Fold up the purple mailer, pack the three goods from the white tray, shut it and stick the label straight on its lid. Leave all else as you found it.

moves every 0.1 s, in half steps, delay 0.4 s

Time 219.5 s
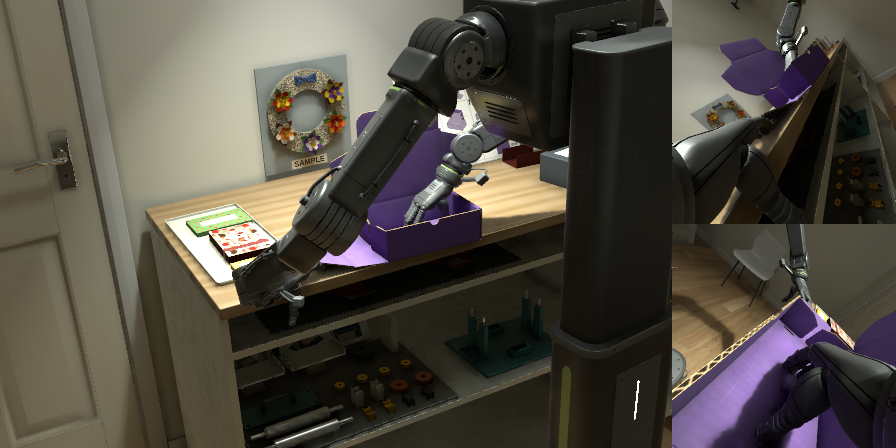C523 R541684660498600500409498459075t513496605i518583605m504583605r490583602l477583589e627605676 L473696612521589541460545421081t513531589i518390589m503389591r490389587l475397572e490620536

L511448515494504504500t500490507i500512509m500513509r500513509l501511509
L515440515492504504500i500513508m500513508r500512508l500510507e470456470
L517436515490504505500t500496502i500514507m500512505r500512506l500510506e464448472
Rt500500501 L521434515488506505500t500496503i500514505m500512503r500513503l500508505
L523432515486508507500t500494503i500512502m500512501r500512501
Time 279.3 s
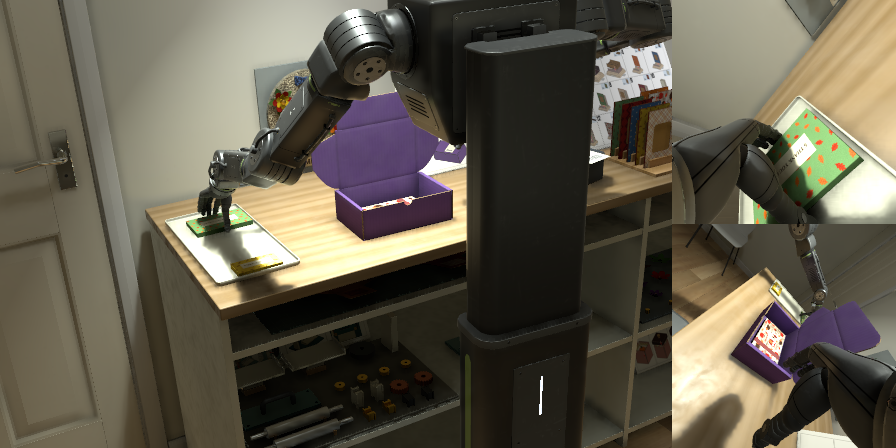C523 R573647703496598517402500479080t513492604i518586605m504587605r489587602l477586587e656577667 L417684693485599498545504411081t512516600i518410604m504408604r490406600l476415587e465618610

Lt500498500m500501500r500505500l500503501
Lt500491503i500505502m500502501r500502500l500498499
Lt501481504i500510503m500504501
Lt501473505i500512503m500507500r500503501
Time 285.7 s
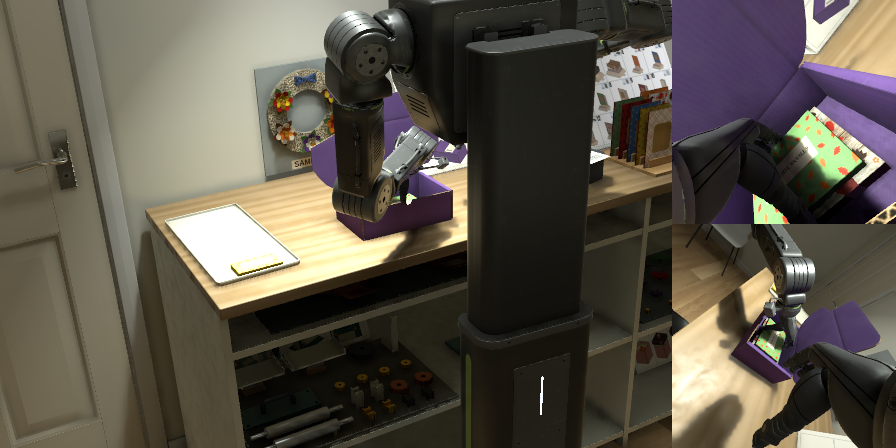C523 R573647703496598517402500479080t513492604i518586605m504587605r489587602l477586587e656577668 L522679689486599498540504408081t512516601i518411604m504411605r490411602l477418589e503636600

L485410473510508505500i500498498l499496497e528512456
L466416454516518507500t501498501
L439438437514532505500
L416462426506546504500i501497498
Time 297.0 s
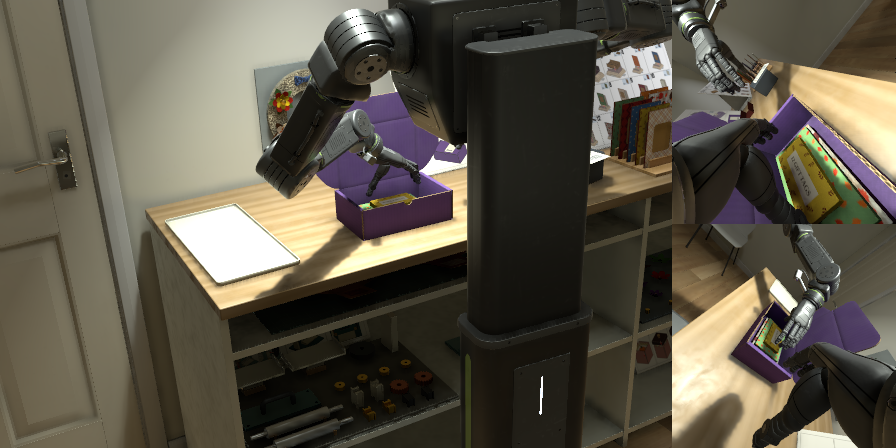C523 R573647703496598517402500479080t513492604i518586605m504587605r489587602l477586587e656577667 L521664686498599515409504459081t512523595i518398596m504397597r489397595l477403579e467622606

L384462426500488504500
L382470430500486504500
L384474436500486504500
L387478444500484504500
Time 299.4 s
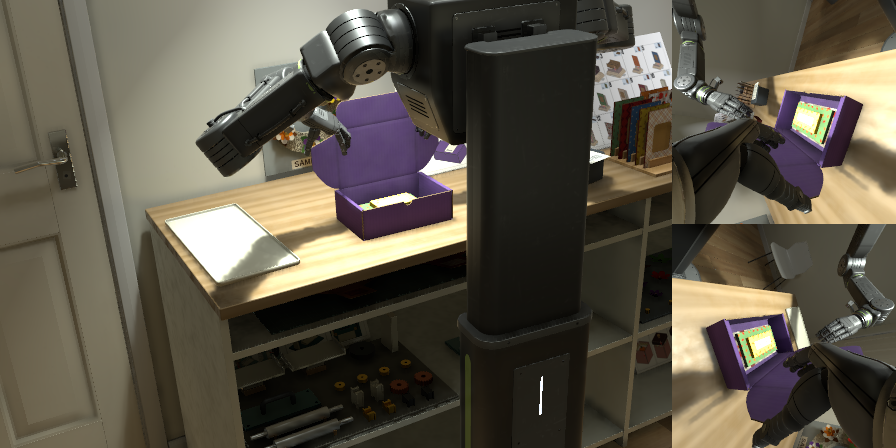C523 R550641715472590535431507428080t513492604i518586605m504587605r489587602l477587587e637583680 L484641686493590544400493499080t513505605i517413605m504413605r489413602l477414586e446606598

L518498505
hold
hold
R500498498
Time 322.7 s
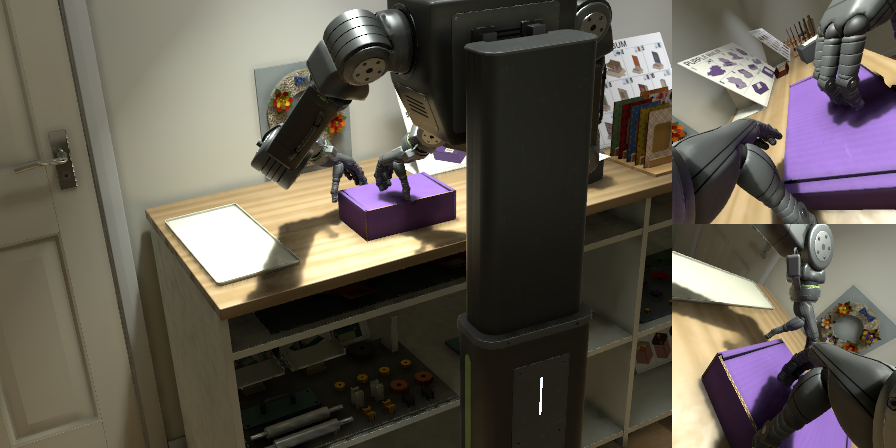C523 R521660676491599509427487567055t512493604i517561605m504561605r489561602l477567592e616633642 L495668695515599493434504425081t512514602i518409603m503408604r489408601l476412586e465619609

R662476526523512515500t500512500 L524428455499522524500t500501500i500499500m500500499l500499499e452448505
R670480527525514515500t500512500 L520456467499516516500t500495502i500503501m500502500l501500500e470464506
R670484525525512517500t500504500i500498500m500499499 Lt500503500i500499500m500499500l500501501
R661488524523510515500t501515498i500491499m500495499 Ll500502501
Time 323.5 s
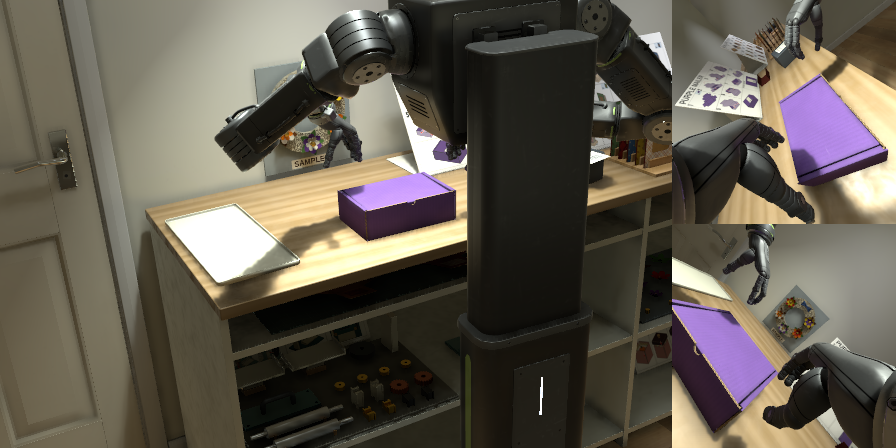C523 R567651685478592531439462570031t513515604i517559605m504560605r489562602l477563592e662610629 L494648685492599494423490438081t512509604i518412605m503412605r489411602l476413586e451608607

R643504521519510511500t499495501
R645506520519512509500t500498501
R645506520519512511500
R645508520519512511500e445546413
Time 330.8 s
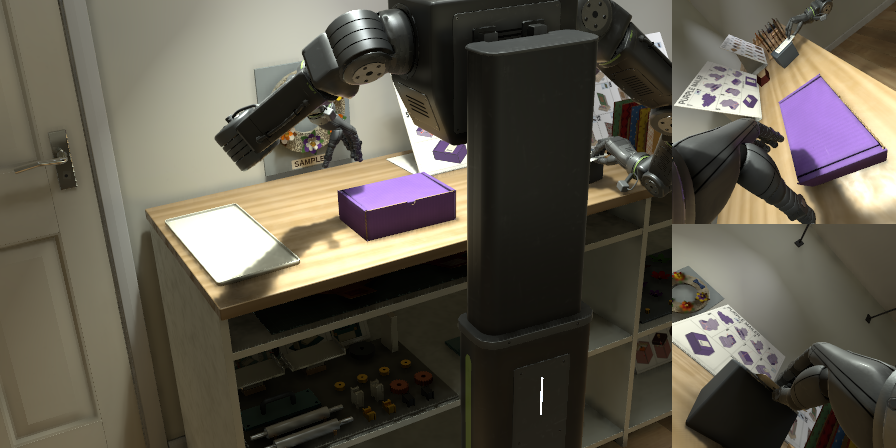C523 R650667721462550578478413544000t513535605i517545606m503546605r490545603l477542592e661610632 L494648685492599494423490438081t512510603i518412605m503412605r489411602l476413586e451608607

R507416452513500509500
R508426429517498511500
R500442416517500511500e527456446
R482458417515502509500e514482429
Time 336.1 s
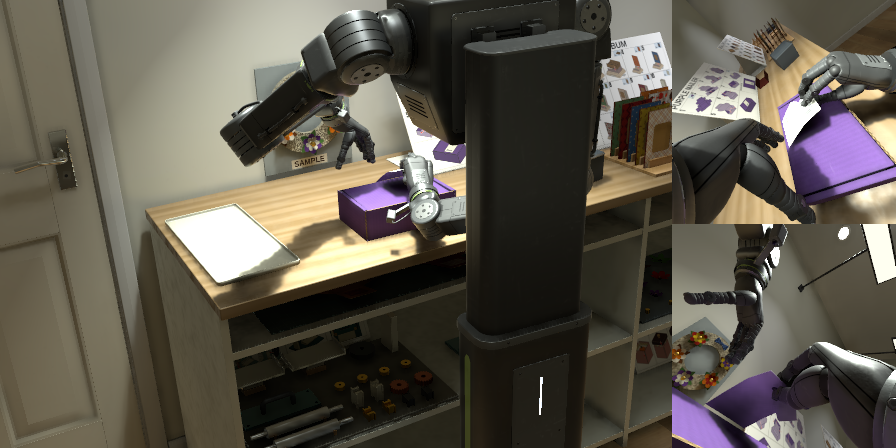C523 R530656683485526595500404527000t513536605i519543605m503546605r490542602l477542592e601639606 L503651688492599494423490438081t512510603i518412605m503412605r489411602l476413586e455608612

R504514492488500497500 L532508500
hold
Rt503513495m501495498
hold
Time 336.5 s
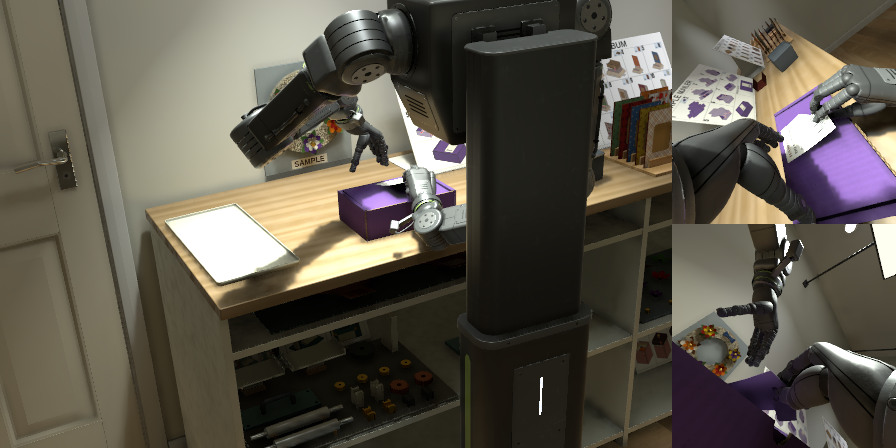C523 R531662681486533593498406533000t513536605i519543605m503547605r490542602l477542592e601639604 L511653689492599494423489437081t512510603i518412605m503412605r489411602l476413586e459610615

R504504502498500500500
hold
hold
L504498500
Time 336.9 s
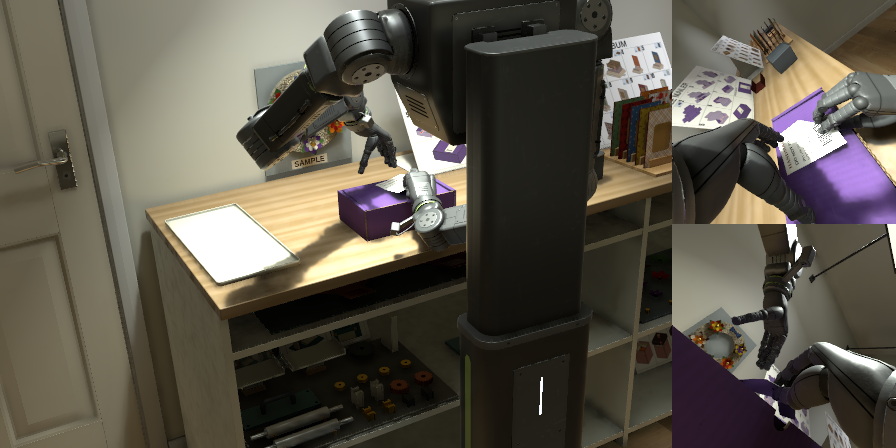C523 R531664680486537592497407537000t513536604i519543605m503549606r490543602l477542592e601639603 L514654689492599494423490438081t512510603i518412605m503412605r489411602l476413586e460611615

R502498500 L504498500
hold
hold
Rm500497499r500498499 L511524489
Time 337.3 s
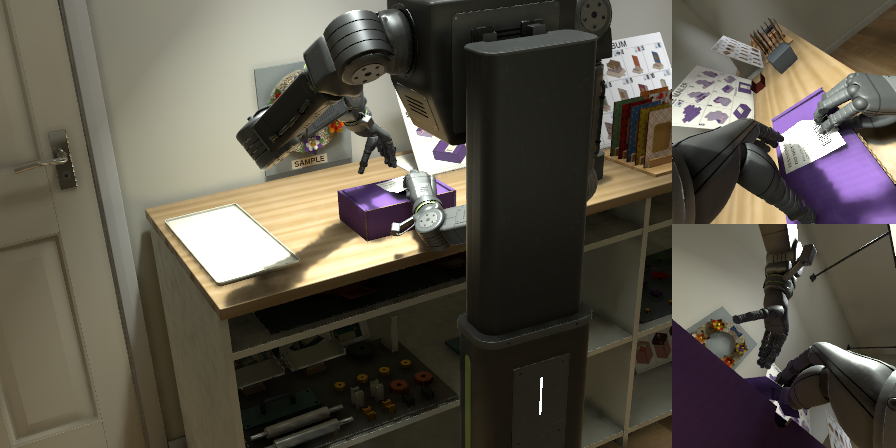C523 R531664680486537592497407537000t514536605i519543605m504547605r490543602l477542592e601639603 L514654689492599494423490438081t512510603i518412605m503412605r489411602l476413586e460611615

L521548479
L521560479
L515554485500500500500
L508542492
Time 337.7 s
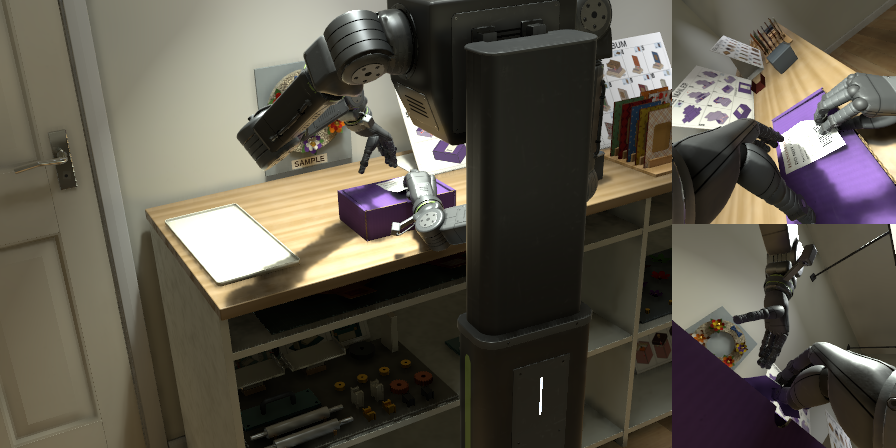C523 R531664680486538592497407537000t514536605i519543605m504547605r490543602l477542592e601639603 L514654689492599494423490438081t512510603i518412605m503412605r489411602l476413586e461611615

L504532494
L502520496
hold
hold
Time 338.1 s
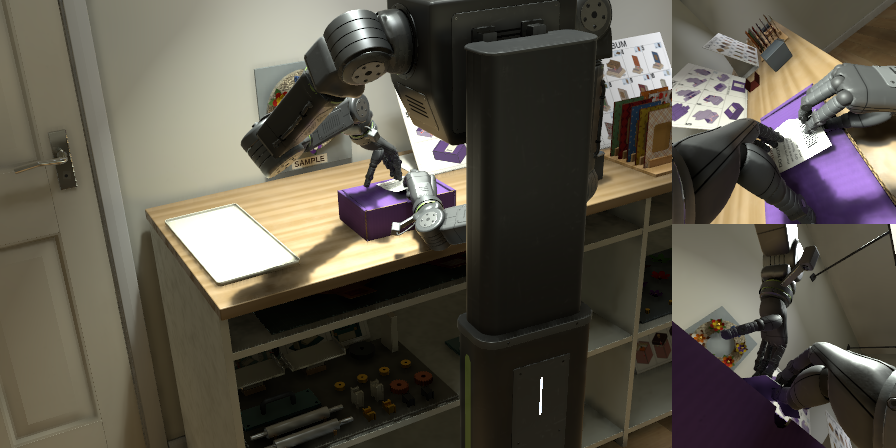C523 R531664680486538592497407537000t514536605i519543605m504547605r490543602l477542592e601639603 L517664686492599493423490438081t512510603i518412605m503412605r489411602l476413586e463615613

hold
R500498500t501510496i498493497m500499500 Lm500500501
R502496500t500503499i499498499r500499500 Li501501500
R502494500t500499500i500501500m500501500r500501500l500501500
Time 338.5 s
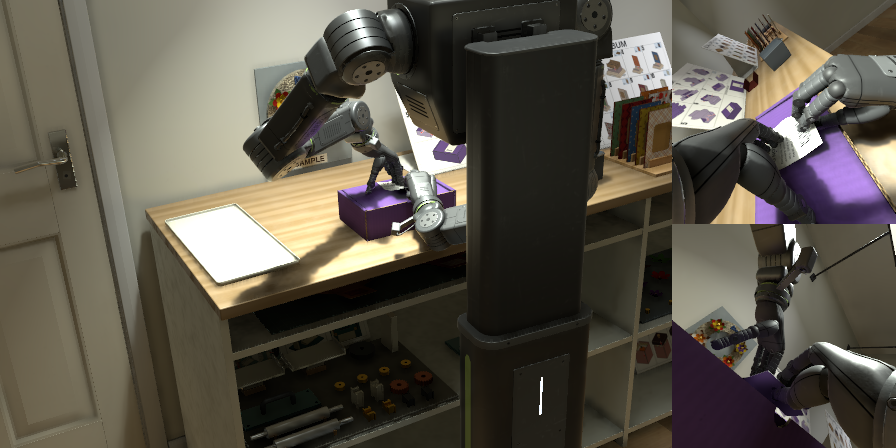C523 R531664680486537592497407537000t514536605i519543605m504546605r490543602l477542592e601639603 L517665686493600495422492437081t512510603i517411604m503412604r489411602l476413586e463616612

R502492498t500499500i501502500m500502500r500502500l500502500
R502492496t500499500i501502500m500503500r500502500l500503500 Lm500499502
R504492494t500499500i501503500m500503500r500503500l500503500
R504492494t500495499i500506500m500506500r500506500l500505500
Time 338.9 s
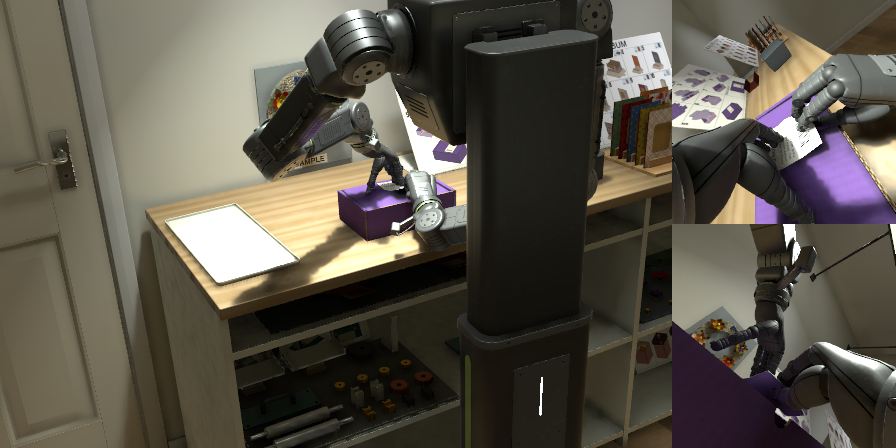C523 R531664680486538592497407538000t513534605i518543605m504546605r489544602l477542592e601639603 L517666686494600496422492437081t512510603i517411604m503412604r489411602l476413586e463616612

R505492490t500490498i499510500m500509500r500508500l500512500
R507492484498500500500t499491498m500506500r500508500
R509492476498500498500t499494498m500502500 Lm499498501
R510492467t498498498r500503500l500504500 Lm498497501
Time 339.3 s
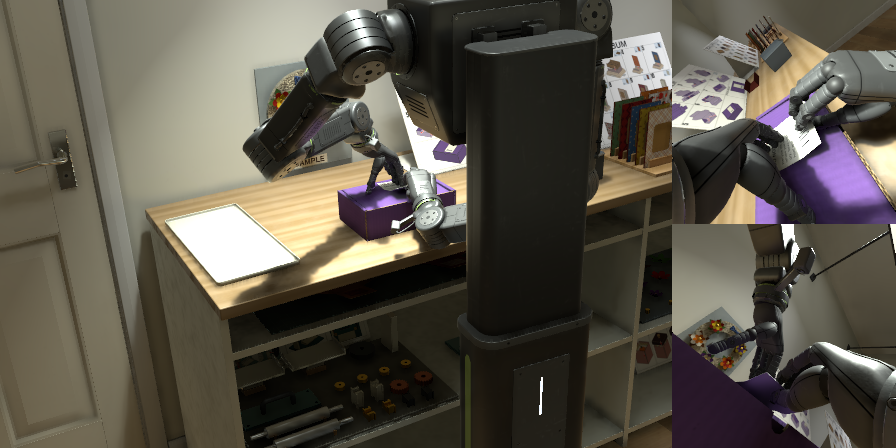C523 R531663680486538592497407538004t514530606i519546605m504549605r489546602l477545592e601639602 L517665686494600496422492437081t512510603i518412604m504412605r489411602l476413586e463616612

R512492461498500498500t497500498
R512492455498500500500l500501500
R515490451t497503499i499500500e524494471 Li499500500
R522486455t497504499 Lm496498501
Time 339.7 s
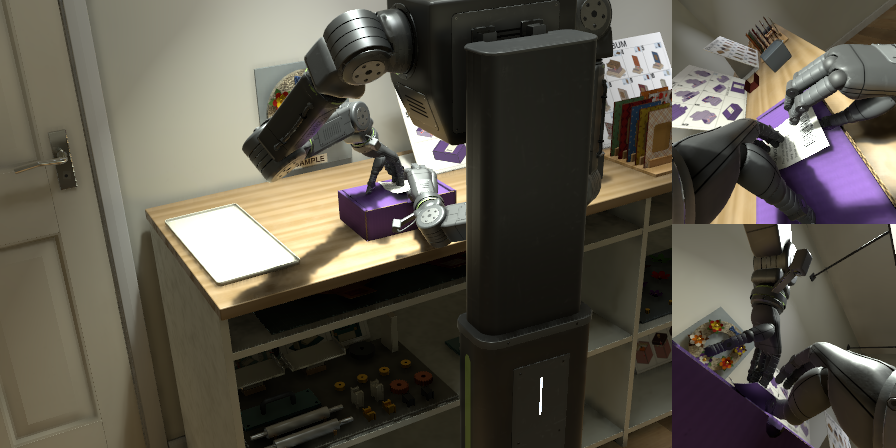C523 R532662678486538591497408538023t514519604i518555605m504556605r489555602l477556592e603638600 L518665686494600496422493438081t512510603i518412604m506412605r489411602l476413586e463616612

R530480464t497505499 L496508498m494498501
R545470486498500498500t498504500 L498492496
R559462515t501502501 L501476490m494500501
R576450540496500498500e572486494 L516474463
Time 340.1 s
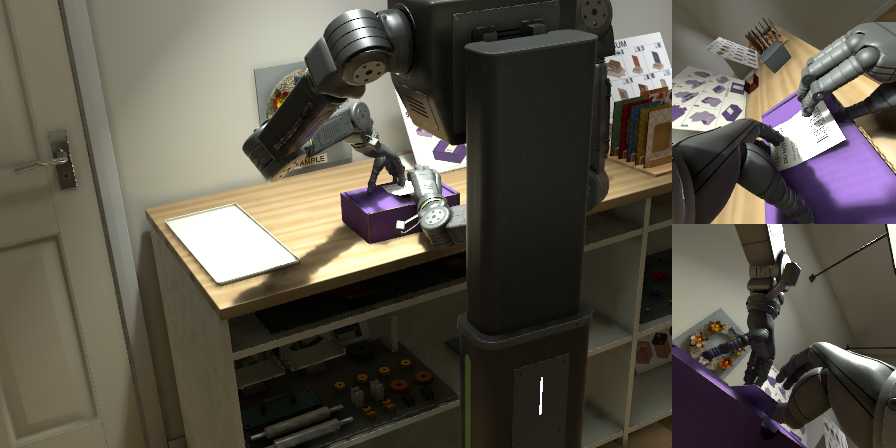C523 R534661672486539591497408539024t514519604i518555605m504555605r489556602l477558592e606637596 L518665686494600496422493438081t512510603i518412604m507411605r489411602l476413586e463616612

R591438555496500498500e585484508 L532482432m501502500
R610426570496500496500e593480513 L534498424m502502499
R614422576496502496500e587478515 L527510439m503502499
R583440560e559482511 L516522465
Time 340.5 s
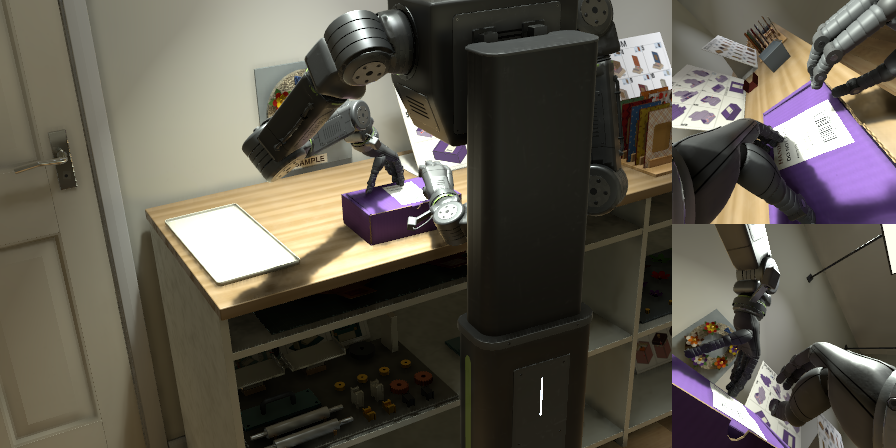C523 R542656671487540591496408540019t512523604i517555605m504555605r489556602l477558592e616636592 L518663685493600494422491438081t512510603i517412604m501409606r489411602l476413586e462615611

R542466534e528490507 L507528484m501500500
Re506498502 L502522494
L500506496
L498482496
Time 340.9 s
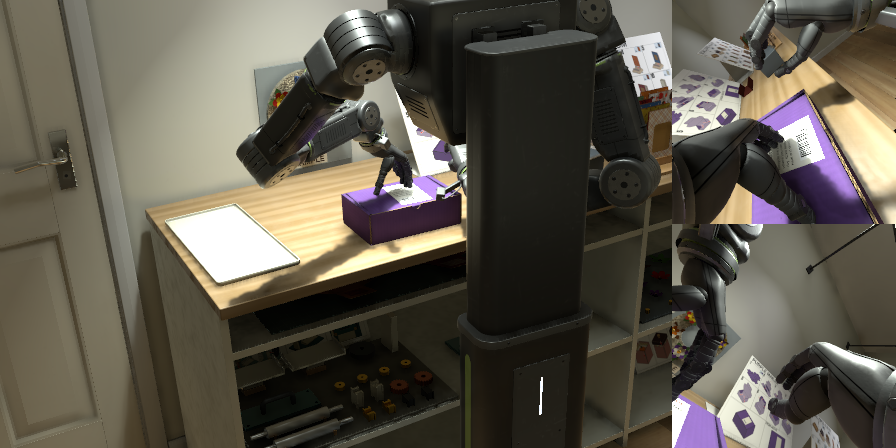C523 R559644682487544589494410543019t512524604i517555605m504555605r489556602l477558592e631632594 L522663674492599494423490437081t512510603i517412604m503412605r489411602l476413586e461618605

R502500498500500500500 L498456496
L488434495500496500500
R502500498 L475426487502492498500
L455426478502486498500
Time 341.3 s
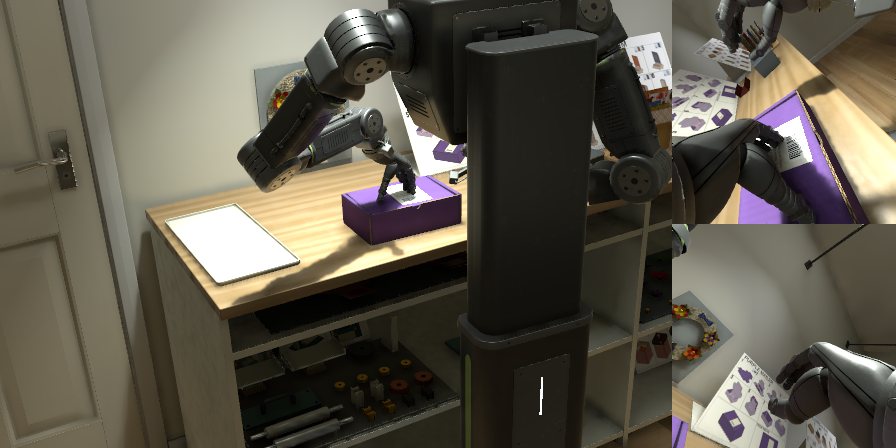C523 R562641685488544589494410543019t512524604i517555605m504555605r489556602l477558592e631632594 L523665672492600494423490437081t512510603i517412604m503411605r489411602l476413586e461618605

L436424469504482496500
L416424460506476496500
L399424453506470494500
L383424446508464492500
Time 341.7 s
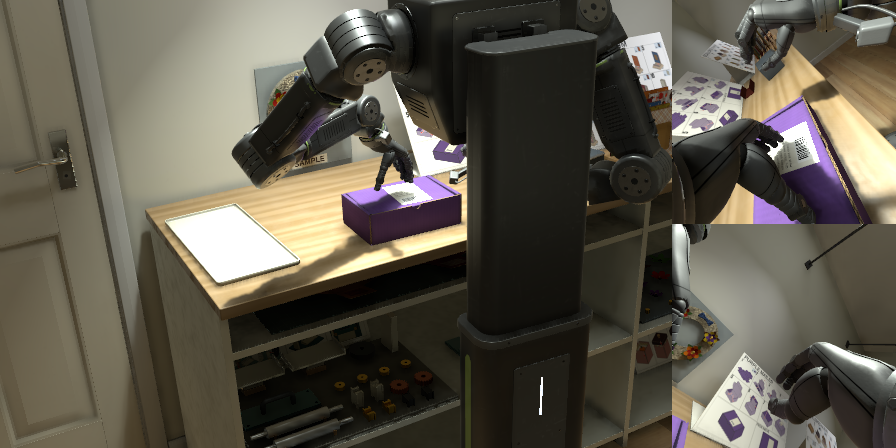C523 R563641685488544589494410544019t512524604i517555605m504555605r489556602l477558592e632632594 L520655671493600494424491435081t512510603i517412604m503412605r489411602l476413586e456615603

L377428444508462492500
L410448457506472496500
L453472476
L486490493
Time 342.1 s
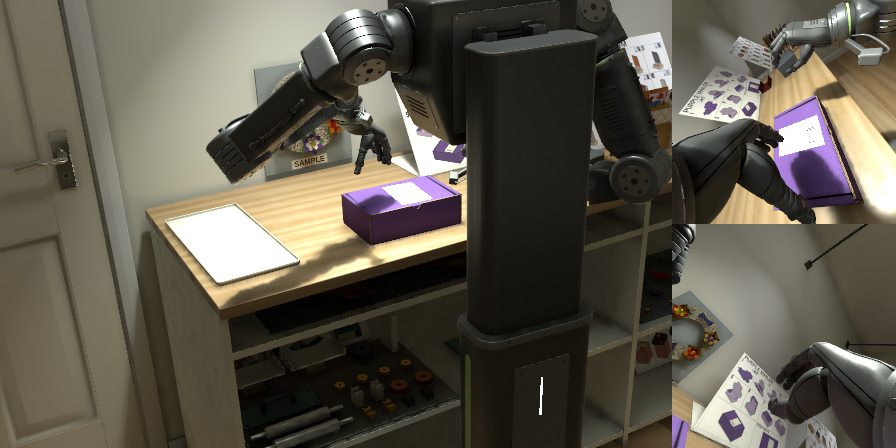C523 R562641685488544589494410544019t512524604i517555605m504555605r489556602l477558592e632632594 L506642665497600497435496424081t512510603i517412604m503412605r489411602l476413586e444606590

hold
hold
hold
hold
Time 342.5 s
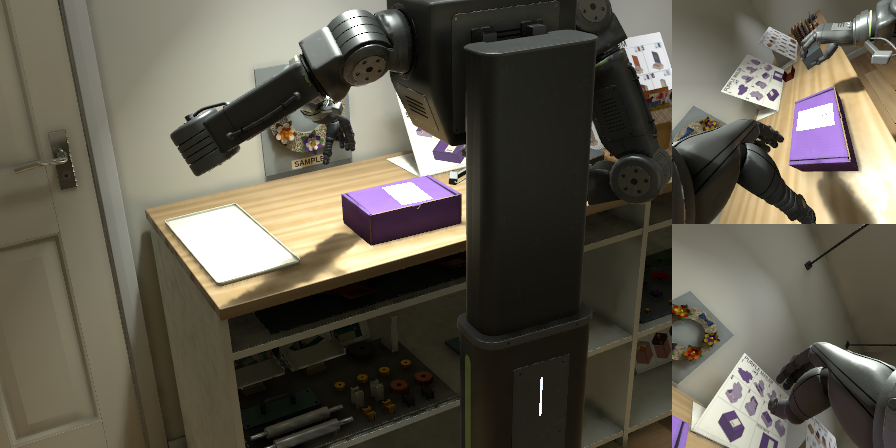C523 R562641685488544589494410543019t512524604i517555605m504555605r489556602l477558592e631632594 L492634659500600500447500415081t512510603i517412604m503412605r489411602l476413586e437598579

hold
R504498496 L500500496
hold
hold
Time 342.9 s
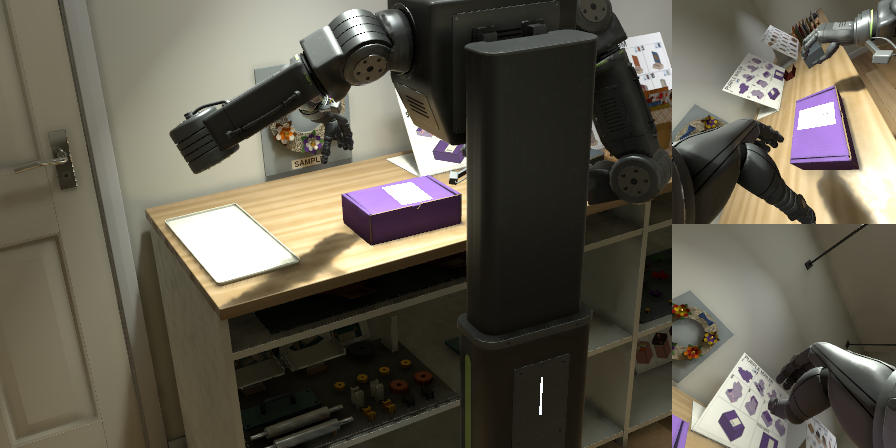C523 R562641685488544589494410544019t512524604i517555605m504555605r489556602l477558592e632632594 L491634659500600500447500415081t512510603i517412604m503412605r489411602l476413586e437598579

hold
R514492501t500496500i500504500m500504500r500504500l500504500 L538526504498514502500
R524484505498502500500t500490500i500509500m500509500r500509500l500509500 L575552508494526504500
R534478506t500485500i500514500m500514500r500511500l500513500 L601570513492534506500
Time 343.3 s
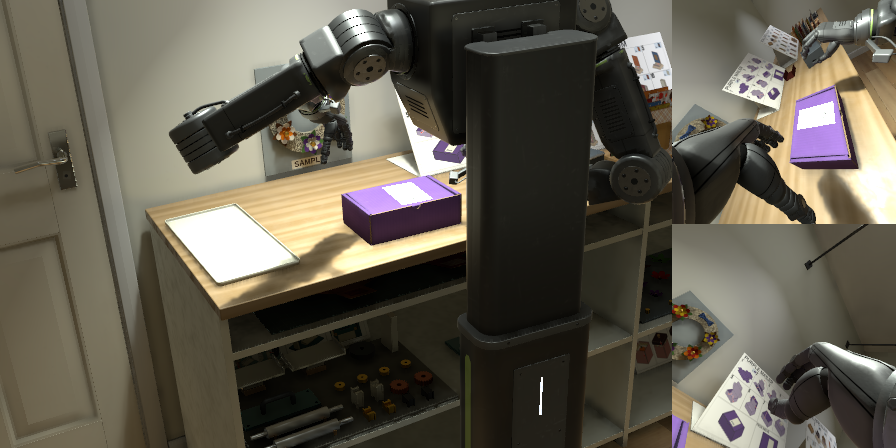C523 R563641685488544589494410544019t512524604i517555605m504555605r489556602l477558592e632632594 L491634659500600500447500415081t512510603i517412604m503412605r489411602l476413586e437598578

R538476508498504500500t500483500i500517500m500517500r500513500l500516499 L603572515492532506500
R538478506498504500500t500482500i500518500m500518500r500516500l500516497 L597570515494528506500
R538478506498504500500t500484500m500516500r500516500l500513496 L589566513494524504500
R536476504498504500500i500509500r500512500 L583562514496522504500
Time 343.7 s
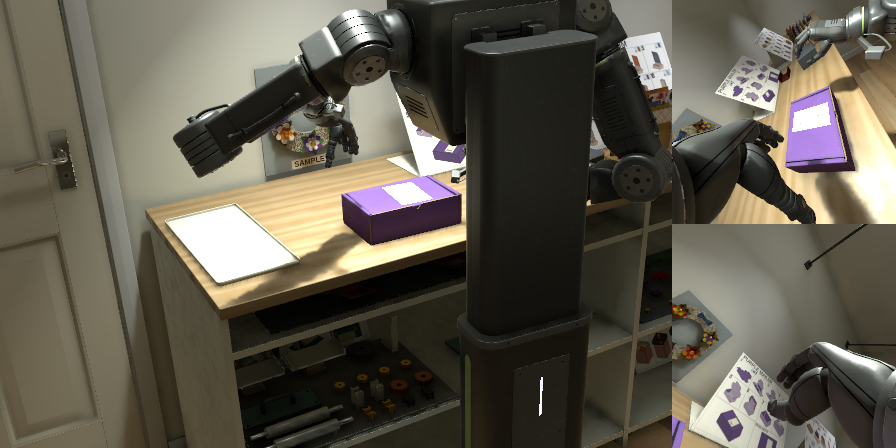C523 R565640685488545589494410544031t512518604i517561605m504561605r489562602l477564592e634630593 L498640659498600498439497420081t512510603i517412604m503412605r489411602l476413586e442605585

R534476504498504500500r500507500 L575560514496518504500
R524484503 L563556515498512502500
L549552511500508502500
L530546506
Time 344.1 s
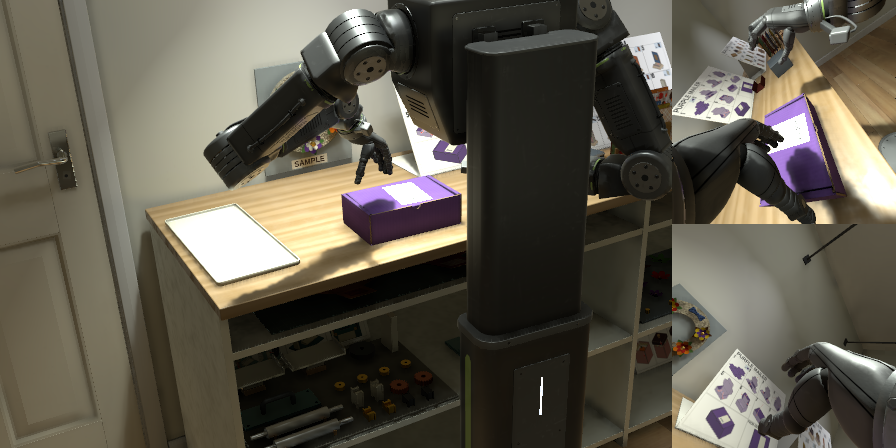C523 R571636687490546588495411546072t512497604i517581605m504582606r489580603l477582589e637628591 L514652662494600494427492432081t512510603i517412604m503412605r489411602l476413586e452614595

L514542501
R500498498 L504530498
L500516498
L500500498
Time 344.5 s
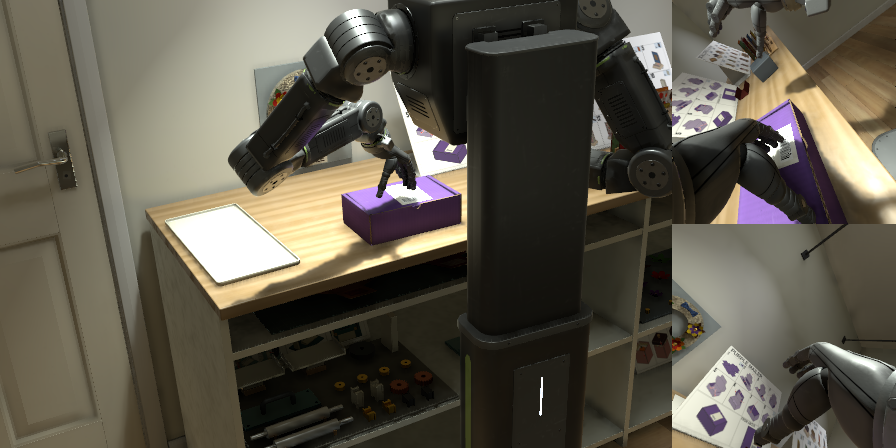C523 R575634688491547588496412547078t512494604i517584605m504585605r489585603l477584588e639627591 L524662665492599493423489438081t512510603i517412604m503412605r489411602l476413586e459619600

L498486498m500499501
L496462498
L492438494498498500500
L479426487500496500500
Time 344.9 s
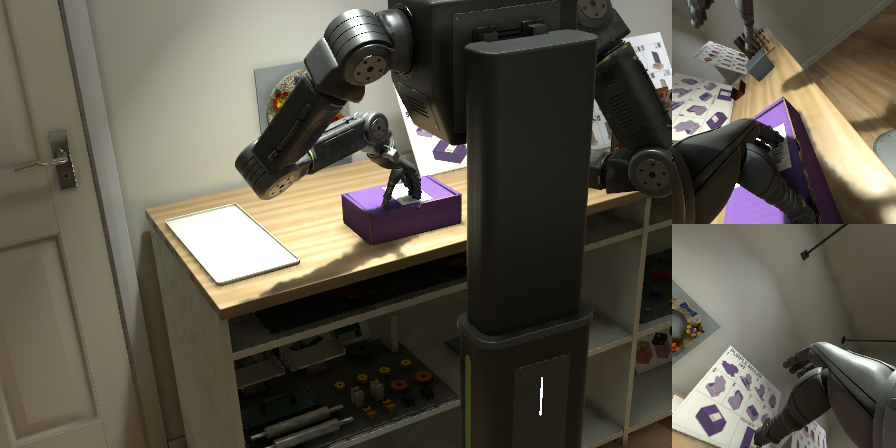C523 R575633687491547588496412546078t512494604i517584605m504585605r489585603l477584588e639627591 L525666665492600494422491438081t512510603i517412604m503412605r489411602l476413586e460620600

L463424478502490498500
L442424471504486496500
L426424464504480496500
L406424455504476496500e422438424
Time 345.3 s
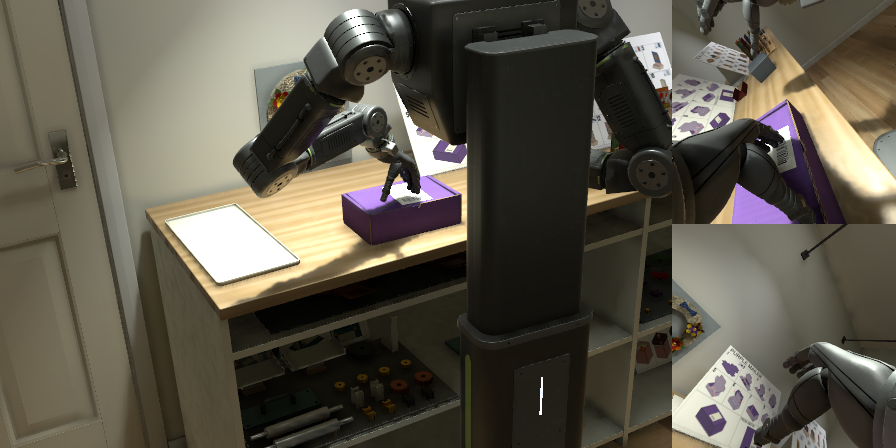C523 R575634688491547588496412547078t512494604i517584605m504585605r489585603l477584588e639627591 L525659665492599494423490438081t512510603i517412604m503411606r489411602l476413586e458618600

L391424446506470494500
L372424437508466494500
L370428435508464494500
L405448451506474496500
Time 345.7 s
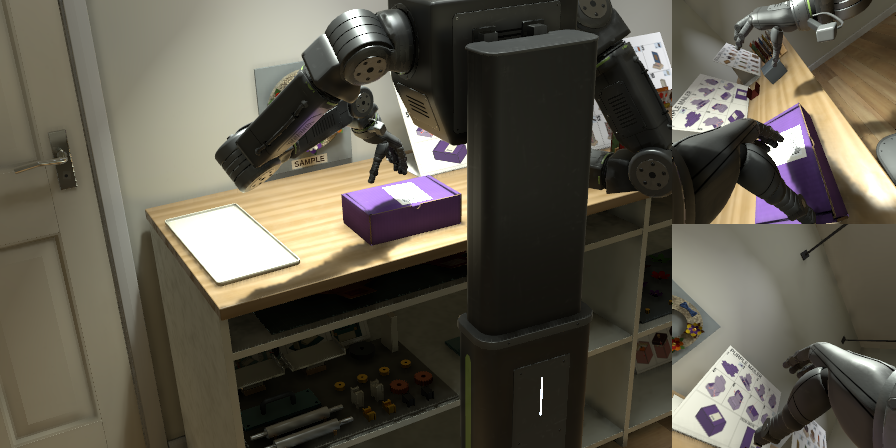C523 R575634688491547588496412547078t512494604i517584605m504585605r489585603l477584588e639627591 L515646660495600495428493430081t512510603i517412604m503411606r489411602l476413586e448611592

L450472473
hold
hold
hold
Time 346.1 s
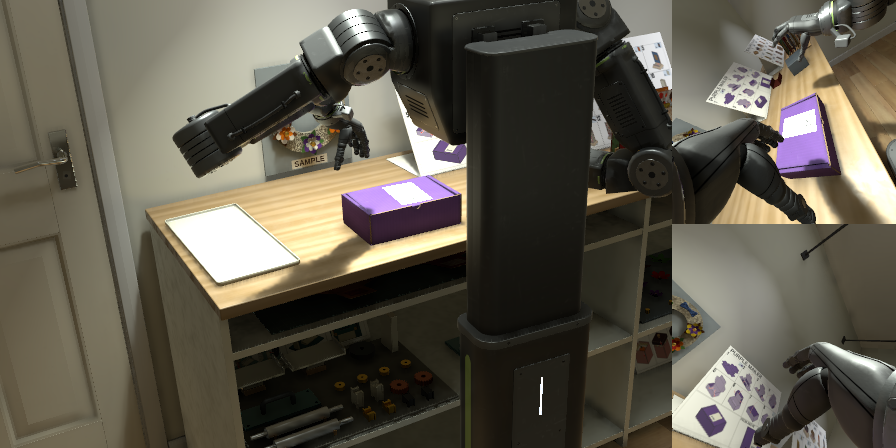C523 R575633688491547588495412546078t512494604i517584605m504585605r489585603l477584588e639627591 L494634650499600500443499418081t512510603i517412604m503411606r489411602l476413586e435593571

hold
hold
hold
hold
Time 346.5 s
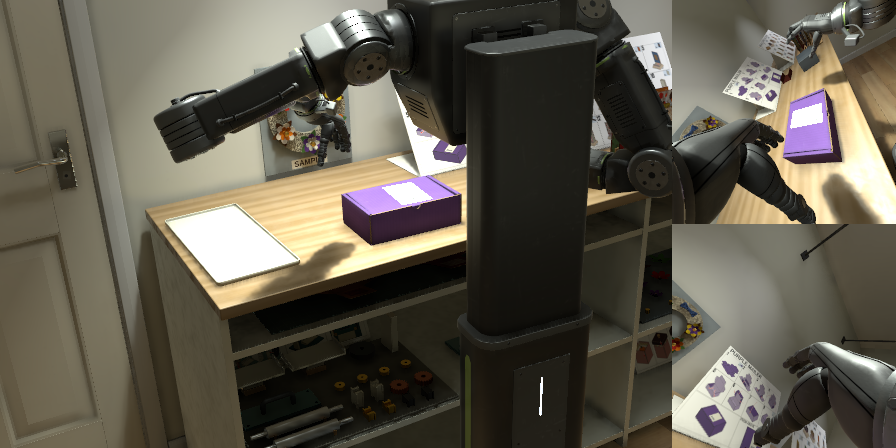C523 R575634688491547588496412547078t512494604i517584605m504585605r489585603l477584588e639627591 L490632649500600500446500416081t512510603i517412604m503411606r489411602l476413586e434590569

hold
hold
hold
hold
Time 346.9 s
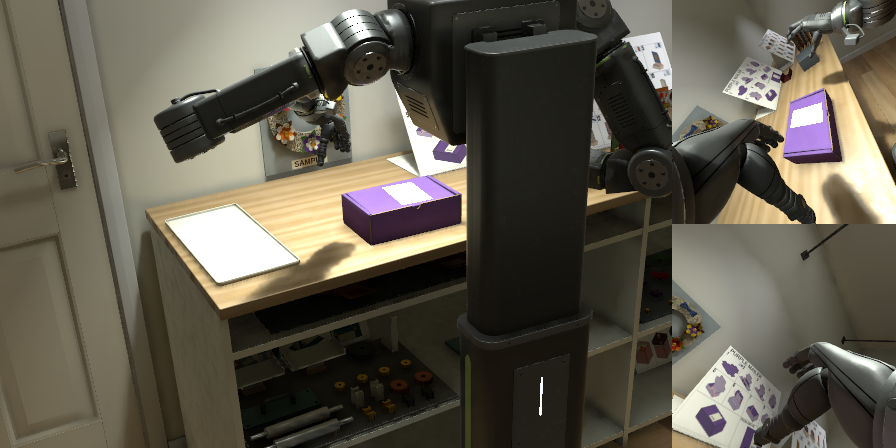C523 R575633688491547588496412546078t512494604i517584605m504585605r489585603l477584588e639627591 L490632648500600500446500416081t512510603i517412604m503411606r489411602l476413586e434590569

hold
hold
hold
hold
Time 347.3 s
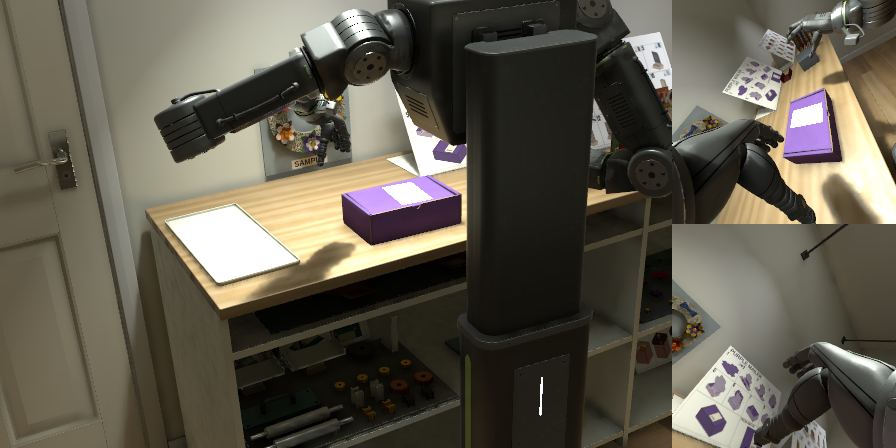C523 R575634688491547588496412547078t512494604i517584605m504585605r489585603l477584588e639627591 L490632648500600500446500416081t512510603i517412604m503411606r489411602l476413586e434590569

hold
hold
hold
hold
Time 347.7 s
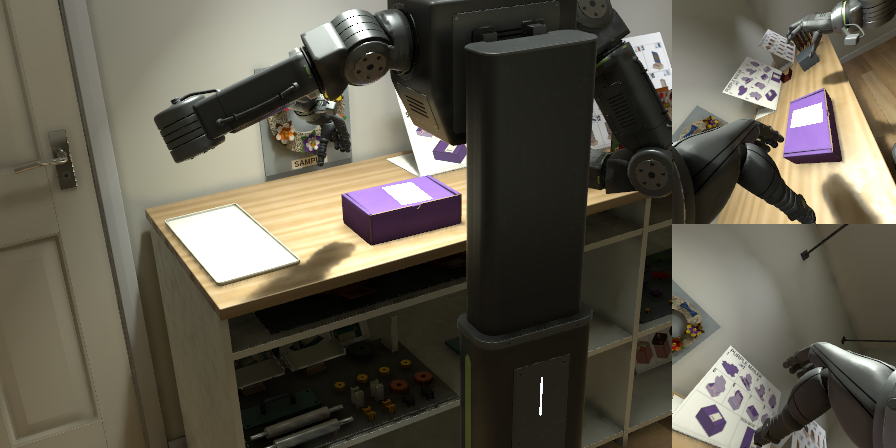C523 R575634688491547588496412547078t512494604i517584605m504585605r489585603l477584588e639627591 L490632648500600500446500416081t512510603i517412604m503411606r489411602l476413586e434590569

done
